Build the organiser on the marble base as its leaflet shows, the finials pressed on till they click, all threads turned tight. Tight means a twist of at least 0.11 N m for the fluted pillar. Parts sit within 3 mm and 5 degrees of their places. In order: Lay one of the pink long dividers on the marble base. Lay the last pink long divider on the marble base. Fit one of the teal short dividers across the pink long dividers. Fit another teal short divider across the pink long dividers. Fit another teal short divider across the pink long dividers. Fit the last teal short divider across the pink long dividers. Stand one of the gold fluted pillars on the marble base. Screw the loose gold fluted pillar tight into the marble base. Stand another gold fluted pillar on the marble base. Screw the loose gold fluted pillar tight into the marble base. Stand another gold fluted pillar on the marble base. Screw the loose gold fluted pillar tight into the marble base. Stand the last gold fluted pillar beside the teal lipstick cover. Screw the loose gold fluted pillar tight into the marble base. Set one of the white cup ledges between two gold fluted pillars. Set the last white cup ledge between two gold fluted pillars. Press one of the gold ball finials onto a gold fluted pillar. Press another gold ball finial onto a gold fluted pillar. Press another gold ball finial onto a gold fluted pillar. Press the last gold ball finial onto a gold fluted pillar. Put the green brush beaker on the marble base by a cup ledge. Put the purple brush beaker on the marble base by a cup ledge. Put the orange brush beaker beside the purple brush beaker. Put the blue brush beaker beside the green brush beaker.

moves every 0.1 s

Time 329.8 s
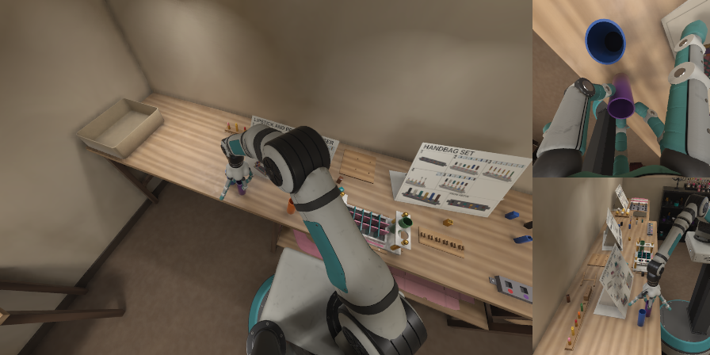C556 R471695374500600500593500464039t500473647i608465633m517523647r483522647l389464631e516569307

Rt500505500m497496500r503496500
Rt500501500m497495500r503496500
Rt500504498m498497498r502497498
Rt500509495i502499498m495494496r505494496l501500501
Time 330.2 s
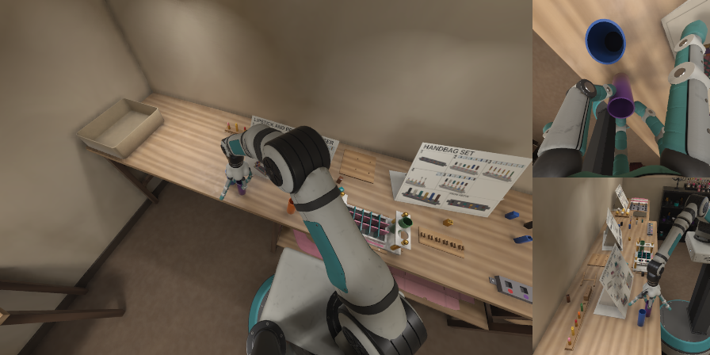C556 R471695374500600500593500464036t500474647i608465633m516521647r484521647l389464631e516569307

Rt500515492i499500501m493491494r507491494l505501504
Ri496501503m492490494l507502506
R500497499i495502504m493490494l507502505
R500488499t500513494i495502504r507490495l506502505
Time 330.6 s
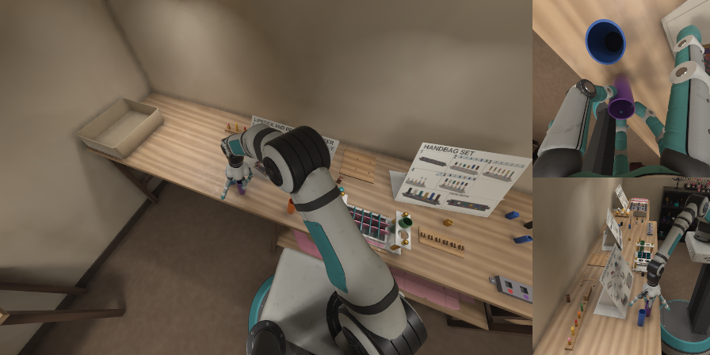C556 R471694374500600500593500464034t500476646i604466637m515521646r485520646l396466637e516569307

R501477498i494502504l506502505
R505465497i496501503l506502504
R511456495l503501502
R524452491i498501501l502501501
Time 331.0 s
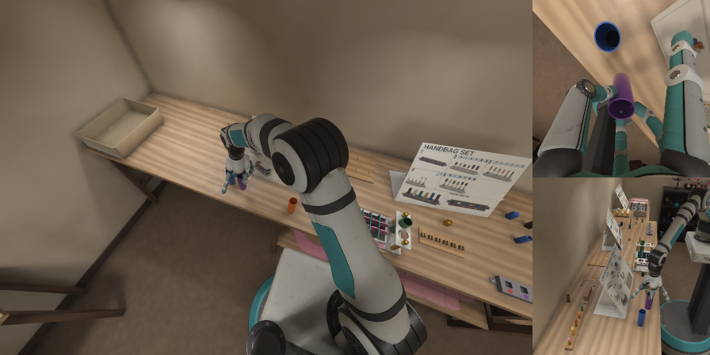C556 R475679373500600500593500464034t500475646i600468640m515521646r485520646l402468641e520561302

R536454487i499500500l503501501
R547461483
R554470480i497501501l504502502
R558480479i495502503l505502503
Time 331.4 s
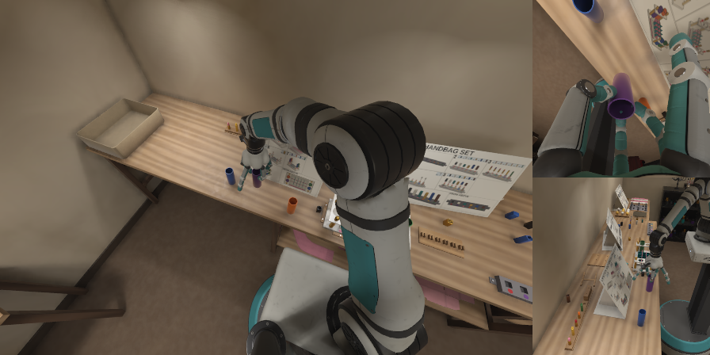C556 R495664366499600500593501464034t500475646i596469642m515521646r485520646l406469643e533546291

R560488478i494502503l506502503
R561492478i495502503
R562492478
R562493477i497501501m494490495
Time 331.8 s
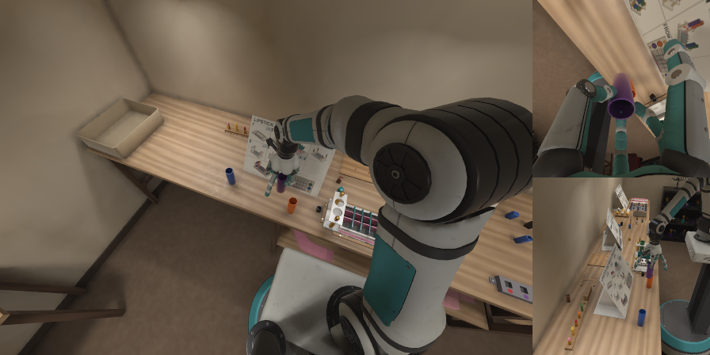C556 R518661358499600500593501464034t500475646i591471645m515521646r485520646l411471645e545537280

R562493477
R561493477
R562493478
R562493478
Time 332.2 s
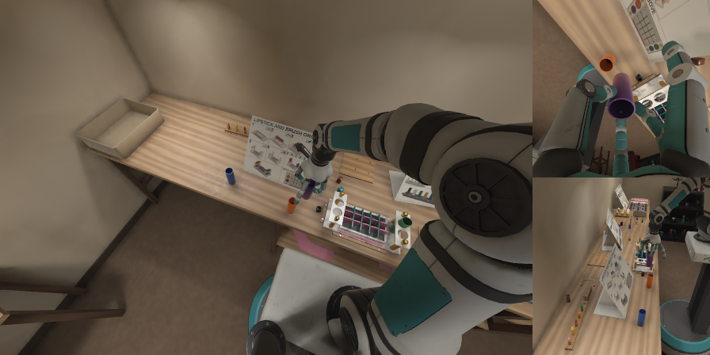C556 R548658348499600500593501464034t500475646i589471645m515521646r485520646l411471645e554532269

R562493478500501499500
R561494478
R558497479
R548505483
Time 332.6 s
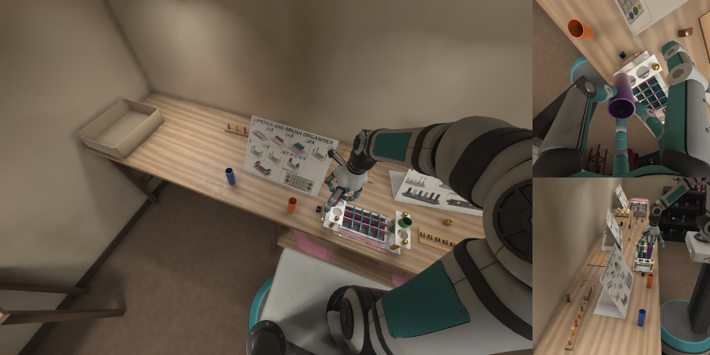C556 R572656339499600501593501463034t500475646i589471645m515521646r485520646l411471645e559530261

R535513488
R519516494
R507515498
R502509499
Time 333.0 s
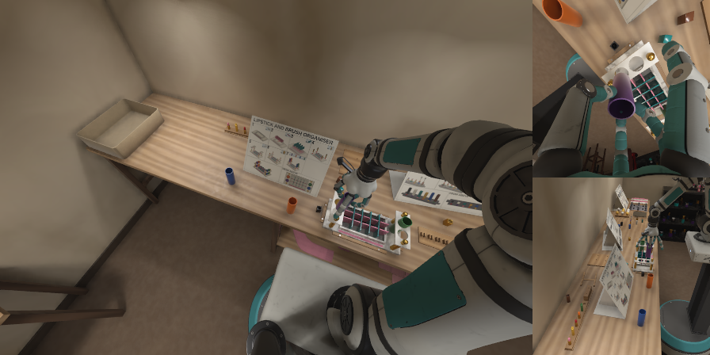C556 R579663337500600500593500463034t500475646i589471645m515521646r485520646l411471645e562531264

hold
R500499498500500500500
hold
hold
R501499499
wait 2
